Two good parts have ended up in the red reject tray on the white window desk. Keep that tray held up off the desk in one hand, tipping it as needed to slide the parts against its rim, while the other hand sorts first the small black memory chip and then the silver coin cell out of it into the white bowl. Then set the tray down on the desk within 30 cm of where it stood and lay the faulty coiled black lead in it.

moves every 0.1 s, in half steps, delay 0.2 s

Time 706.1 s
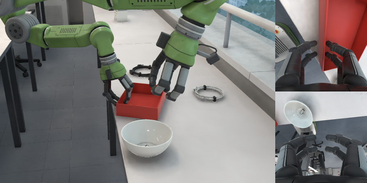C525 R516580419462593497508500400021t518481630i518519630m482518630r482482630e464517437 L488634521527596495594472478022t518519647i518481647m482481647r482520647e397573545

L507424533499486504500t500516500i500483500m500483500r500517500
L515440562501474506500t500517500i500482500m500482500r500518500
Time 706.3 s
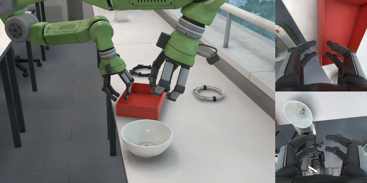C525 R516580419462593497508500400021t518481630i518519630m482518630r482482630e464517437 L488630521527596495594472478028t518522647i518478647m482478647r482522647e396573545

L522458583499464507500t500518500i500482500m500482500r500519500
L524470590501462508500t500518500i500481500m500481500r500519500
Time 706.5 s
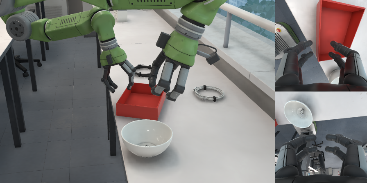C525 R516580419462593497508500400021t518481630i518519630m482518630r482482630e464517437 L489620525526596496595474484053t518535647i518466647m482466647r482534647e398571545

L523476591501460508500t500518500i500481500m500481500r500519500
L522476588501460508500t500517499i500481499m500482499r500518499
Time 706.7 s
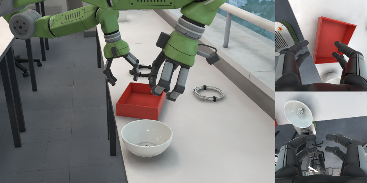C525 R516580419462593497508500400021t518481630i518519630m482518630r482482630e464517437 L492616534524597498597476497076t518546647i518455647m482455647r482545647e400570546

L521478590498460509500t500516500i500482499m500482499r500518499
L523478591498460509500i500486499m500486499r500514499
